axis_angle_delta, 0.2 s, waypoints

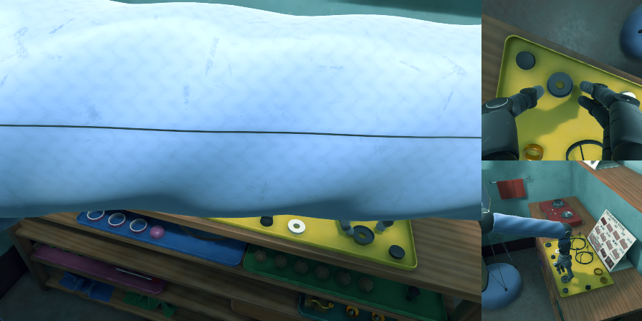R 647 -703 60, 0 1 -100, -35 94 1, 63, tips 0 -44 176, 15 42 178, -15 42 178. Base. Camera 14 -562 677, 75 24 -61, 33 -94 5

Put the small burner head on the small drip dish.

position: 0.0 -0.2 -0.1; rotation: -0.82 -0.52 -0.22 0.2; gripper: 6.3; thumb: 0.0 0.0 0.0; index: 0.0 0.0 0.0; middle: 0.0 0.0 0.0
base: 0.0 0.0 0.0
